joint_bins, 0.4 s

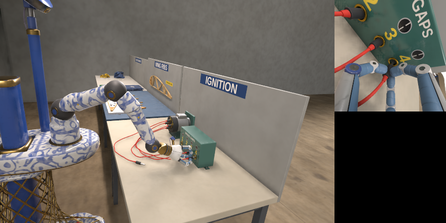R joints 41 60 15 96 -40 -39 66, 703 -229 53, 91 1 -41, 21 -88 44, 10, tips 0 -15 132, 7 4 129, -13 9 132. Torso joints 585. Base. Camera 198 -1091 625, 35 89 -30, 93 -35 7

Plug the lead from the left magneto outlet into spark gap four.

135 155 130 123 129 72 109 33 128 122 131 136 132 132 120 133 132 128 128 128 128
